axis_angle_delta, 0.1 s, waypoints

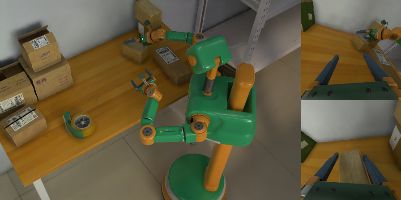R 495 -462 89, 77 -27 -57, -55 -74 -40, 80. L 391 -157 134, 45 -80 -39, -68 -60 43, 80. Camera 170 1090 1513, 8 -62 -78, -99 -16 3

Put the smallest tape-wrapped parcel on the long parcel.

right position: -0.4 6.6 0.0; rotation: 0.13 -0.08 0.99 1.6
left position: 0.0 0.0 0.0
